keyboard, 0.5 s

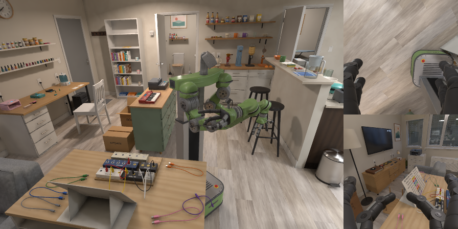R 160 434 824, -94 14 -31, -31 1 95, 126, tips 18 -83 142, 18 82 143, -18 18 146, -18 -18 146. L 743 868 1435, 0 100 0, -80 0 -61, 126, tips 18 74 147, 18 -74 147, -18 -74 147, -18 74 147. Base. Camera 1775, -2 43 90, 100 4 0

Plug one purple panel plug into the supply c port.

R> d2 f47 s4 k17 e1 l14 L> d1 s1
